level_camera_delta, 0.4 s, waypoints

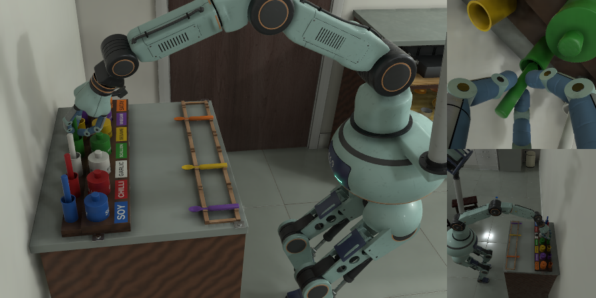R -345 669 1032, -53 84 12, 26 29 -92, 11, tips 0 -14 146, 12 6 146, -11 7 146. Base. Camera 776, 2 57 82, 100 -4 0

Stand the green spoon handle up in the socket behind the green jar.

R500503500500500500489t500502499i498499499m502498499
